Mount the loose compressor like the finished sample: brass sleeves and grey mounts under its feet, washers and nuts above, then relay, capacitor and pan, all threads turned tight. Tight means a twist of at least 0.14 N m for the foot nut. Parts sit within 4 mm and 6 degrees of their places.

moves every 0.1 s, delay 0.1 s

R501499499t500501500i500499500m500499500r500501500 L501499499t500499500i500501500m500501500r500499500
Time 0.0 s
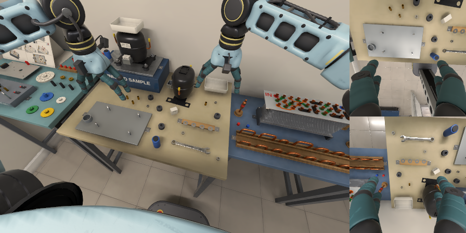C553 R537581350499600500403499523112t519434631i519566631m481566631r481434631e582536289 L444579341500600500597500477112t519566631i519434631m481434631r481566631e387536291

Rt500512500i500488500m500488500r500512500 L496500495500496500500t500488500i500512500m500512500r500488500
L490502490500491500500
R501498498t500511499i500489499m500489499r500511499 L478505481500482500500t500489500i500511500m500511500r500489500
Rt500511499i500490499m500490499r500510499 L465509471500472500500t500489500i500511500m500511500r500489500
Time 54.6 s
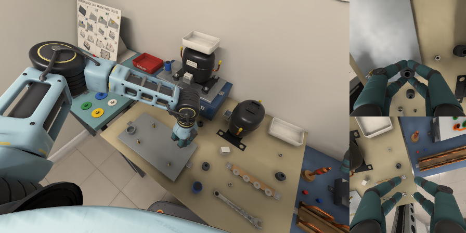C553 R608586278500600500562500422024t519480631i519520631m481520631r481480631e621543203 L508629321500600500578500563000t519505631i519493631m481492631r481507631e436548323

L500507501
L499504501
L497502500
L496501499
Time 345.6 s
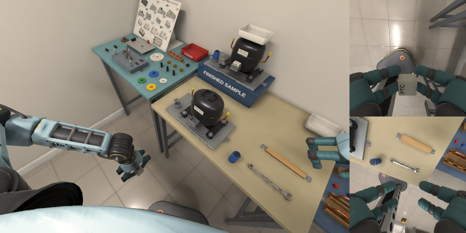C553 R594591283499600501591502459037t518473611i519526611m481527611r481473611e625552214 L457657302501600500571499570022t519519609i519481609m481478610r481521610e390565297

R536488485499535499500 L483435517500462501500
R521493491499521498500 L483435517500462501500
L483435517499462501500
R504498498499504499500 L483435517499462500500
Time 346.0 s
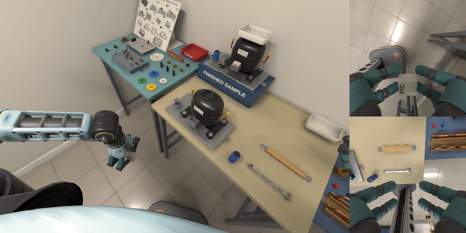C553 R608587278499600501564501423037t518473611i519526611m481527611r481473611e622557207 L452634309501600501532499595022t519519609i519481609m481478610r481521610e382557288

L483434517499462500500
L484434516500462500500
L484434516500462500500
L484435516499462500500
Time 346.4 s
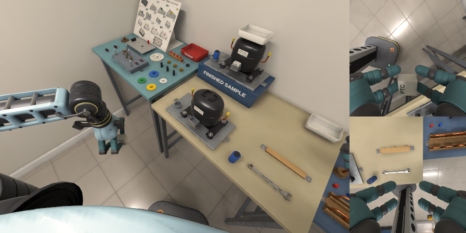C553 R608586278500600500562500421037t518473611i519526611m481527611r481473611e623557207 L447616314501600501496499600022t519519609i519481609m481478610r481521610e379552280

L485439515499465500500
L487449513499471500500
L490462509499478500500
L494477505
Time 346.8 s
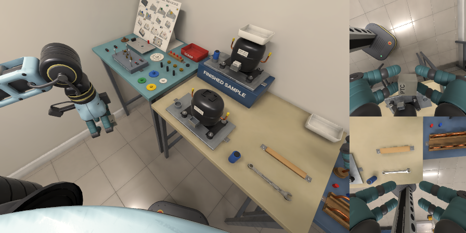C553 R608586278500600500562500421037t518473611i519526611m481527611r481473611e623557207 L443597319500600501459499591022t519519609i519481609m481478610r481521610e378549278

L497488502
hold
hold
hold
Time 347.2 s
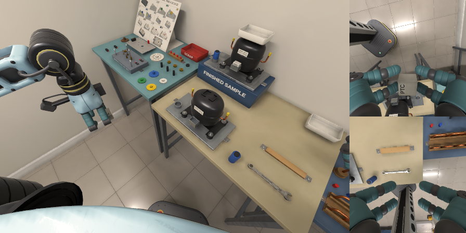C553 R608586278500600500562500422037t518473611i519526611m481527611r481473611e623557207 L441591320500600500449500586022t519519609i519481609m481478610r481521610e378549279

hold
hold
hold
R498500499
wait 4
B500500499
R500499500 B500499497
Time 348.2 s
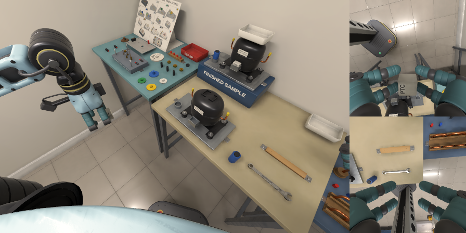C553 R608586278500600500562500422037t518473611i519526611m481527611r481473611e623557207 L441591320500600500449500586022t519519609i519481609m481478610r481521610e378549279

B501498494
B501496492
B501496490
B501495488
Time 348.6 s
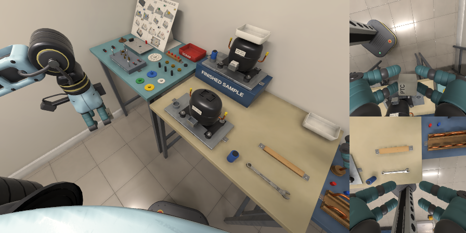C553 R608586278500600500562500422037t518473611i519526611m481527611r481473611e623556207 L441591320501600500449500586022t519519609i519481609m481478610r481521610e378549279

B502494486
B502494484
R500500499 B502494483
B501493483
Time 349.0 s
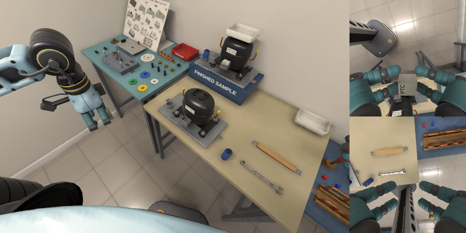C553 R608586278500600500562500422037t518473611i519526611m481527611r481473611e623556207 L441591320500600500449500586022t519519609i519481609m481478610r481521610e378549279

B502493484
B502494484
B502494484
B501494485
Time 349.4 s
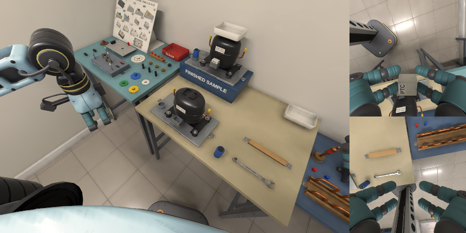C553 R608586278500600500562500422037t518473611i519526611m481527611r481473611e622557207 L441591320500600500449500586022t519519609i519481609m481478610r481521610e378549279

B501495487
B501496488
B501496490
B501497493
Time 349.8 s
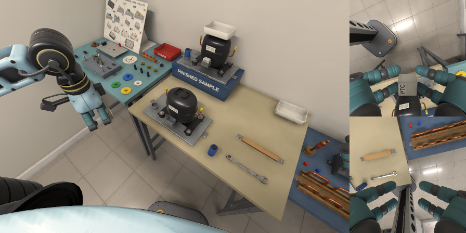C553 R608586278500600500562500422037t518473611i519526611m481527611r481473611e622556207 L441591320500600500449500586022t519519609i519481609m481478610r481521610e378549279

B501498496
B500499498
B500499498
B500499497
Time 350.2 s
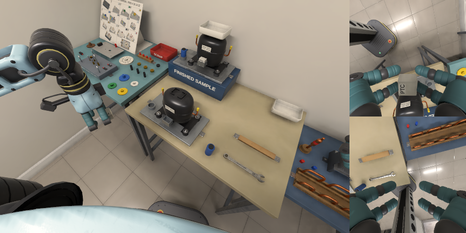C553 R608586278500600500562500422037t518473611i519526611m481527611r481473611e622556207 L441591320500600500449500586022t519519609i519481609m481478610r481521610e378549279

B501498495
B501497492
B501496490
B501495488
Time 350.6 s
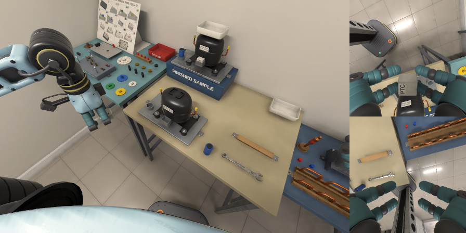C553 R608586278500600500562500422037t518473611i519526611m481527611r481473611e623556207 L441591320501600500449500586022t519519609i519481609m481478610r481521610e378549279

B502495487
B502494485
B502494484
B501493483
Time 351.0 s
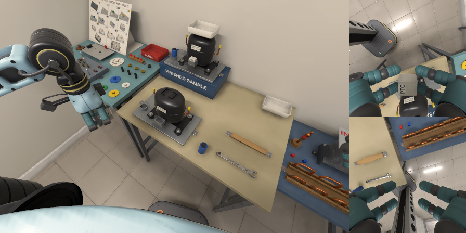C553 R608586278500600500562500422037t518473611i519526611m481527611r481473611e623556207 L441591320500600500449500586022t519519609i519481609m481478610r481521610e378549279

B501493483
B502493483
B502494484
B502494485
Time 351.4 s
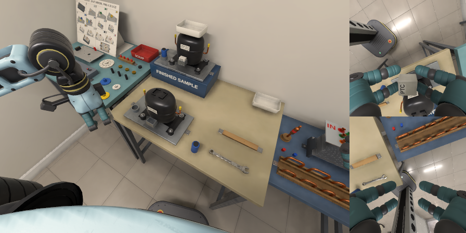C553 R608586278500600500562500422037t518473611i519526611m481527611r481473611e623556206 L441591320500600500449500586022t519519609i519481609m481478610r481521610e379549280

B501495486
B501495487
B501496488
B501496491
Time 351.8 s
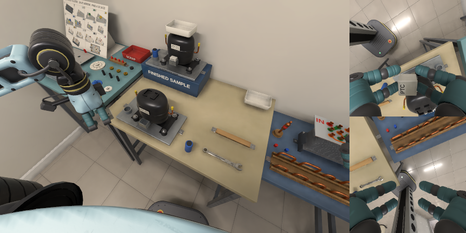C553 R608586278500600500562500422037t518473611i519526611m481527611r481473611e623556207 L441591320500600500449500586022t519519609i519481609m481478610r481521610e378549279

B501497493
B501498496
B500499498
B500500498
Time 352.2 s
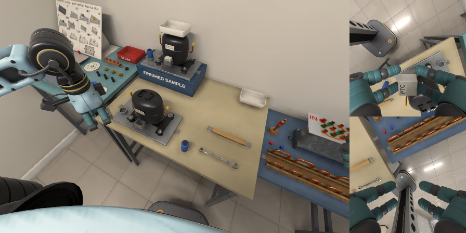C553 R608586278500600500562500422037t518473611i519526611m481527611r481473611e622556207 L441591320500600500449500586022t519519609i519481609m481478610r481521610e378549279

B500499496
B501498494
B501496492
B501495489
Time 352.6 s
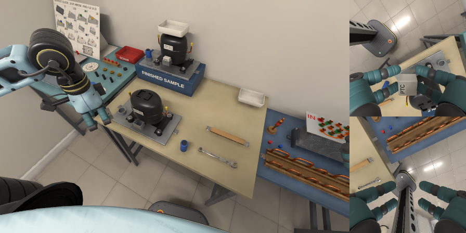C553 R608586278500600500562500422037t518473611i519526611m481527611r481473611e623556207 L441591320501600500449500586022t519519609i519481609m481478610r481521610e378549279

B501495487
B502495485
B502494484
B502493484
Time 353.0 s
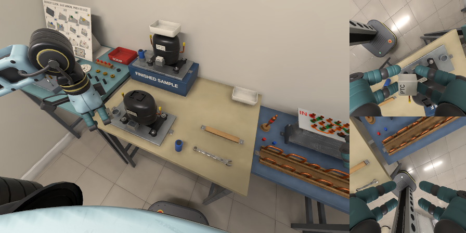C553 R608586278500600500562500422037t518473611i519526611m481527611r481473611e622556207 L441591320500600500449500586022t519519609i519481609m481478610r481521610e378549279

B502493484
B502494484
B501494484
B501494485
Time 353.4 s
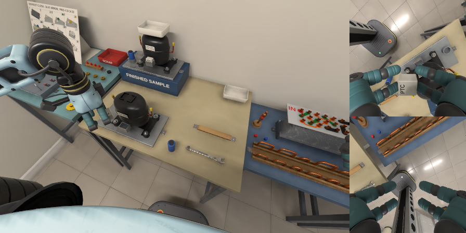C553 R608586278500600500562500422037t518473611i519526611m481527611r481473611e622556207 L441591320500600500449500586022t519519609i519481609m481478610r481521610e378549279

B501495487
B501496489
B501497492
B501498494
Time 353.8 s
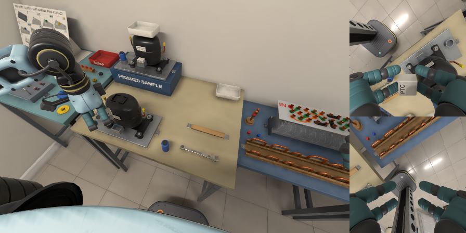C553 R608586278500600500562500422037t518473611i519526611m481527611r481473611e622556207 L441591320500600500449500586022t519519609i519481609m481478610r481521610e378549279

hold
hold
hold
L506500505
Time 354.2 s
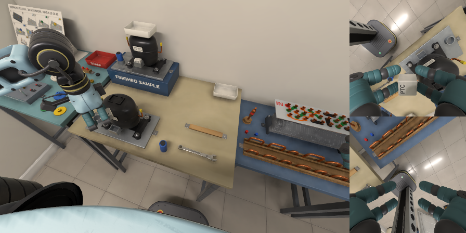C553 R608586278500600500562500422037t518473611i519526611m481527611r481473611e623556207 L441591320500600500449500586022t519519609i519481609m481478610r481521610e378549279

L515500512
L528500524
L539499533
L547499539501500499500
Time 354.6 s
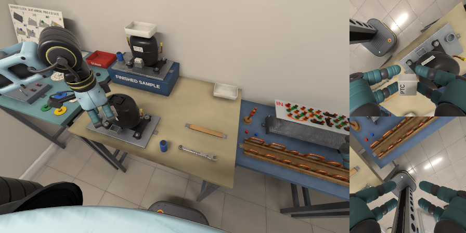C553 R608586278500600500562500422037t518473611i519526611m481527611r481473611e623556208 L444591323500600500449500586022t519519609i519481609m481478610r481521610e381548285

L551499542
L552500543
L553500543
L553500544e551494542
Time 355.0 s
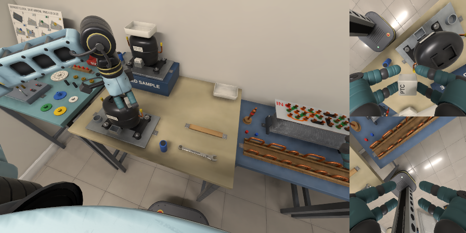C553 R608586278500600500562500422037t518473611i519526611m481527611r481473611e623556207 L460591337501600500449501586022t519519609i519481609m481478610r481521610e393548302

L553500544
L553499545502500499500
L552502544
L548512541502500498500
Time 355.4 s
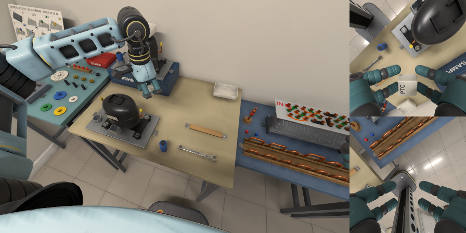C553 R608586278500600500562500422037t518473611i519526611m481527611r481473611e622556207 L477591351501600499449501586022t519519609i519481609m481478610r481521610e410546315

L542526535
L529543525
L516556514
L506564506
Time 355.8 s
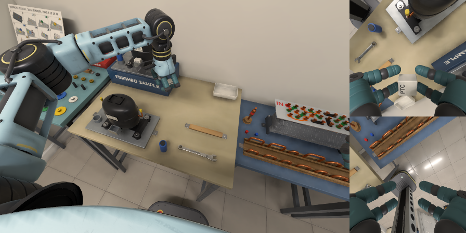C553 R608586277500600500562500422037t518473611i519526611m481527611r481473611e622557207 L491598363502600500449501586022t519519609i519481609m481478610r481521610e426548321

L501567502
L499569500
L498570499
L498570499
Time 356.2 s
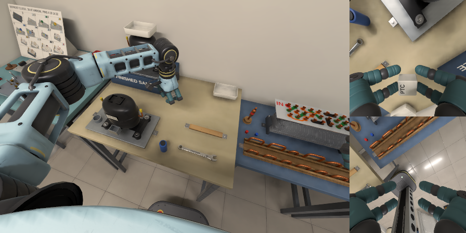C553 R608586277500600500562500422037t518473611i519526611m481527611r481473611e622557207 L493615364502600500449501586022t519519609i519481609m481478610r481521610e429557322

L498566499
L498556499
L498543498
L498529499
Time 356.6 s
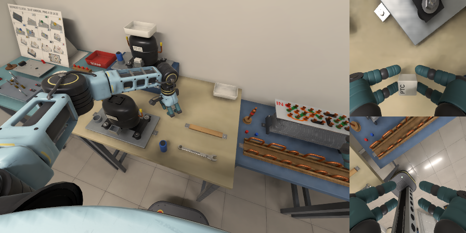C553 R608586277500600500562500422037t518473611i519526611m481527611r481473611e622557207 L493639364502600500449501586022t519519609i519481609m481478610r481521610e432566321

L498517499
L498509499
L498505499
hold
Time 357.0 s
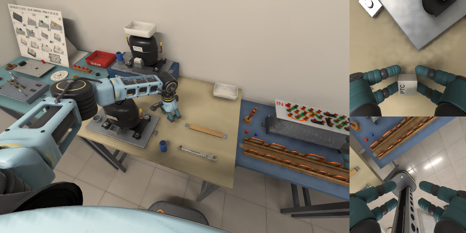C553 R608586277500600500562500422037t518473611i519526611m481527611r481473611e622557207 L493646364502600501449501586022t519519609i519481609m481478610r481521610e433569320

hold
hold
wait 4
Lt500509503i500491503m500520485r500480485
Lm500520486r500481486
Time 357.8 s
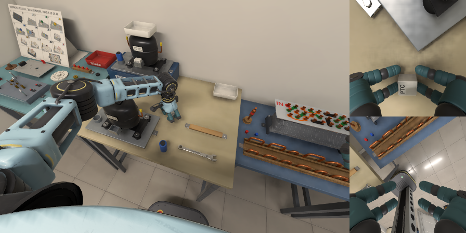C553 R608586277500600500562500422037t518473611i519526611m481527611r481473611e622557207 L493647364502600501449500586022t519519609i519481609m481478610r481521610e433569320

Lm500519487r500481487
Lm500518488r500482488
Lm500517489r500483489
Lr500484490
Lm500516491r500485491
Lm500515491r500486491
Lm500514492r500487493
Lm500513492r500488493
Lm500512494r500489494
Lm500511494
Lm500510494r500490495
L498500500m500509495r500491496
Lm500508496r500492497
Lm500507496r500493497
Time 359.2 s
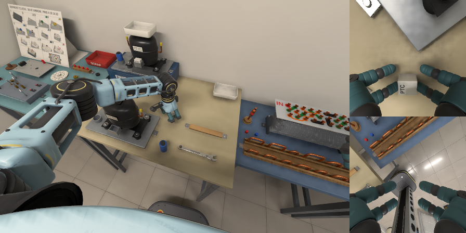C553 R608586277500600500562500422037t518473611i519526611m481527611r481473611e622557207 L493647365502600501449500586039t519528612i519472612m481477610r481522610e433569320

Lm500507497r500494498
L499500499m500506497r500496498
Lm500505498r500497499
Lm500504498r500497499
Lm500503499r500498500
Lm500502499r500499500
Lm500501500r500500501
Lm500500501r500501500
Lm500499501r500501501
Lr500502501
Lm500498501r500502501
Lr500502501
Lm500497501r500502501
Lr500502500
Lm500498500
hold
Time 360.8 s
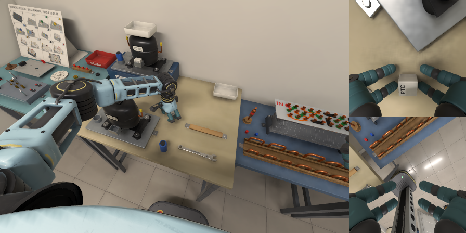C553 R608586277500600500562500422037t518473611i519526611m481527611r481473611e622557207 L493647364502600501449500586039t519528612i519472612m481473612r481527612e433569320

Lm500499500
L499494499
L499486499
L499476500500502501500
L501469500499504502500
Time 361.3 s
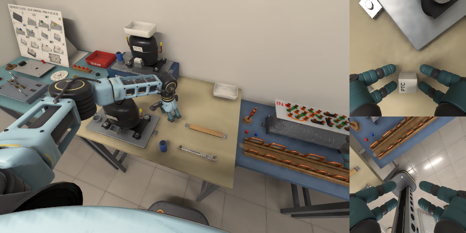C553 R608586277500600500562500422037t518473611i519526611m481527611r481473611e622557207 L493646364502600501449500586039t519528612i519472612m481472612r481528612e432569320

L502470500497511508500
L504477500493522515500
L505485499491531523500
L506489499492537528500
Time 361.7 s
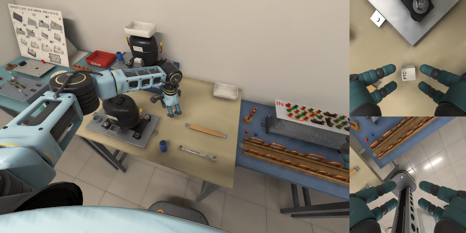C553 R608586277500600500562500422037t518473611i519526611m481527611r481473611e623557207 L494637365492600497462500592039t519528612i519472612m481472612r481528612e436565321

L507490499495539531500
L507490498498541532500
L506491498502541533500
L506491497505541532500
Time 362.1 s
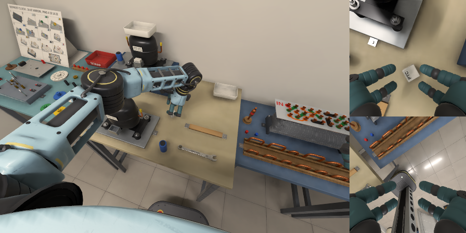C553 R608586277500600500562500422037t518473611i519526611m481527611r481473611e622557207 L495634365460592502504499600039t519528612i519472612m481472612r481528612e454562321

L505492497509541532500
L505492497512541530500
L504493497516541529500
L504495496518541527500
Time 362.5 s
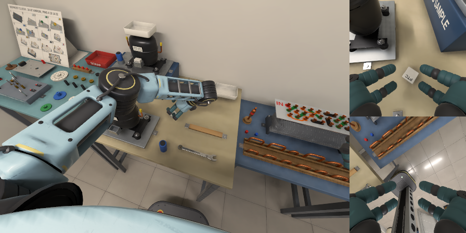C553 R608586277500600500562500422037t518473611i519526611m481527611r481473611e622556207 L496631365439572534548499588039t519528612i519472612m481472612r481528612e464561319

L503497496520539524500
L502500496520536520500
L501505497517528514500
L500513497510517508500
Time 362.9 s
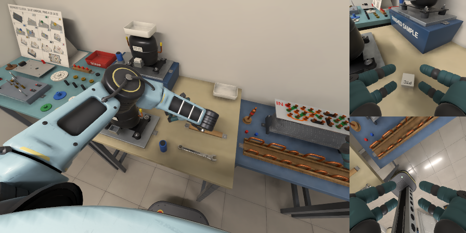C553 R608586278500600500562500422037t518473611i519526611m481527611r481473611e622556207 L498630365447545572580500560039t519528612i519472612m481472612r481528612e466559318

L500515498
L500511499502503501500
hold
hold
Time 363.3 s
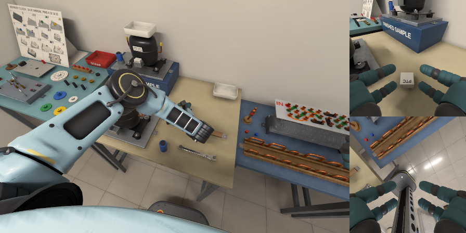C553 R608586278500600500562500422037t518473611i519526611m481527611r481473611e622556207 L498633365453537580586500551039t519528612i519472612m481472612r481528612e468561317

hold
hold
L497506501
L495512504500499500500
L493516507
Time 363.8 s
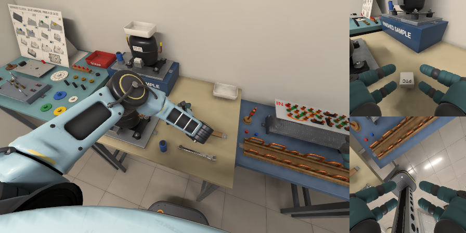C553 R608586278500600500562500422037t518473611i519526611m481527611r481473611e622556207 L498634365453537580586500551039t519528612i519472612m481472612r481528612e468561317

L492517508500499500500
L493515507
L494512506
L496508504
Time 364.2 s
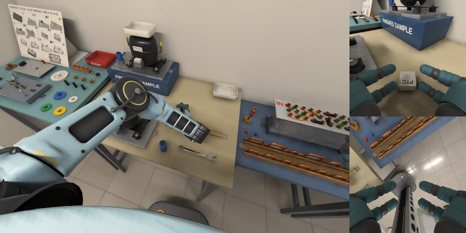C553 R608586278500600500562500422037t518473611i519526611m481527611r481473611e622556207 L496639367452537579585500552039t519528612i519472612m481472612r481528612e468565316

hold
hold
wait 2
Lt500491497i500508497m500509497r500491497
Lt500497499i500504499m500504499r500496499
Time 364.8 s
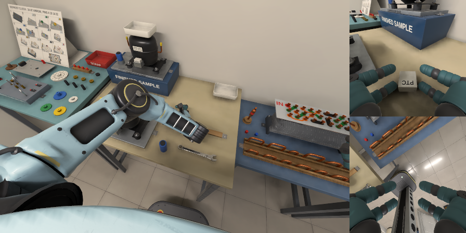C553 R608586278500600500562500422037t518473611i519526611m481527611r481473611e622556207 L495641369452537579585500552039t519528612i519472612m481472612r481528612e468567316

Lt500499498i500501498m500501498r500499498
Lt500497499i500504499m500497500r500503500
Lt500495498i500506497m500502499r500498499
Lt500492496i500511494m500508496r500492496
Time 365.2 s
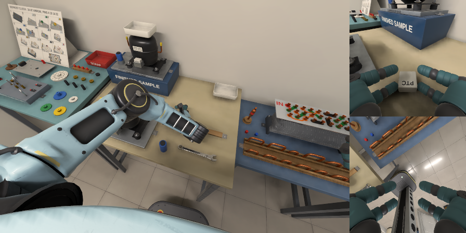C553 R608586278500600500562500422037t518473611i519526611m481527611r481473611e622556207 L495641369452537579585500552031t519523610i519477610m481475611r481525611e468567316

Lt500491495i500513492m500513493r500487493
Lt500500501i500501500m500500499r500500499
Li500495504m500504500r500496500
hold
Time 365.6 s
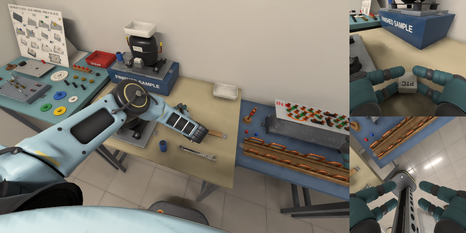C553 R608586278500600500562500422037t518473611i519526611m481527611r481473611e622556207 L495641369452537579585500552013t519516607i519487605m481477610r481523609e468567316

Lt500502501m500506499r500494499
Lm500507498r500493498
Lm500507497
Lm500508496r500492497
L499495500r500492496
L499487500m500509496r500491496
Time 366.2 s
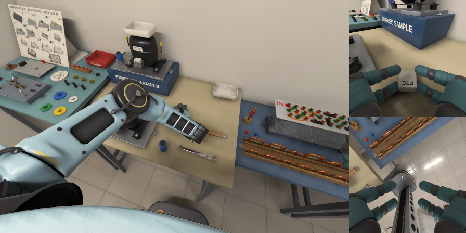C553 R608586278500600500562500422037t518473611i519526611m481527611r481473611e622556207 L495641369452537579585500552021t519519609i519481609m481477611r481523611e468567316

L499480499498498498500m500510495r500491495
L499477496494494496500r500490495
L500479494487489491500m500511494r500489494
L501484493481483486500
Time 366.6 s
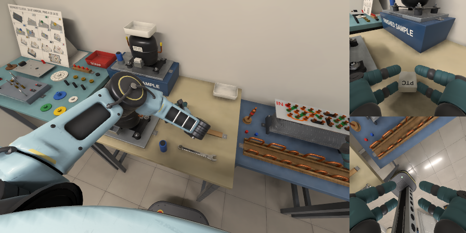C553 R608586278500600500562500422037t518473611i519526611m481527611r481473611e622556207 L495636368450541576584500555021t519519609i519481609m481478611r481522611e466563318

L502487493477479480500m500512493r500488493
L502490492475477477500
L501491491475476474500m500513492
L500493490477475472500r500487492
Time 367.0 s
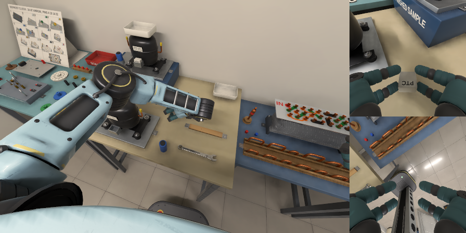C553 R608586278500600500562500422037t518473611i519526611m481527611r481473611e622556207 L496633366447564555572500570021t519519609i519481609m481478611r481522611e461558320

L500494490479475470500m500514492
L500495490481475469500m500514491r500486491
L500497490484474468500
L499499488487472469500m500515491r500485491
